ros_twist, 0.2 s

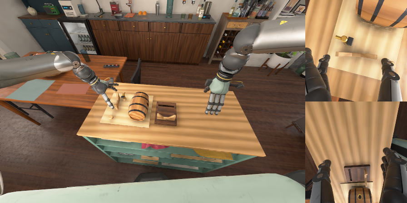R 479 -321 174, 0 0 -100, -99 17 0, 126, tips 0 -75 145, 23 74 147, 0 74 147, -23 74 147. L 618 224 76, 2 -42 -91, -100 -2 -1, 126, tips 0 75 145, 23 -103 129, 0 -74 147, -23 -103 129. Base. Camera 132 -4 607, 63 -4 -77, -6 -100 0

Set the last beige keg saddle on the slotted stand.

right_twist: {linear: {x: 0.000, y: 0.000, z: 0.000}, angular: {x: 0.00, y: 0.00, z: 0.00}}
right_gripper: {position: 0.126}
right_thumb: {thumb_x: 0.000, thumb_y: 0.000, thumb_z: 0.000}
right_index: {index_x: 0.000, index_y: 0.000, index_z: 0.000}
right_middle: {middle_x: 0.000, middle_y: 0.000, middle_z: 0.000}
right_ring: {ring_x: 0.000, ring_y: 0.000, ring_z: 0.000}
left_twist: {linear: {x: 0.004, y: -0.017, z: 0.017}, angular: {x: 0.69, y: 0.04, z: 0.00}}
left_gripper: {position: 0.126}
left_thumb: {thumb_x: 0.000, thumb_y: 0.000, thumb_z: 0.000}
left_index: {index_x: 0.000, index_y: 0.000, index_z: 0.000}
left_middle: {middle_x: 0.000, middle_y: 0.000, middle_z: 0.000}
left_ring: {ring_x: 0.000, ring_y: 0.000, ring_z: 0.000}
cmd_vel: {linear: {x: 0.000, y: 0.000}, angular: {z: 0.00}}
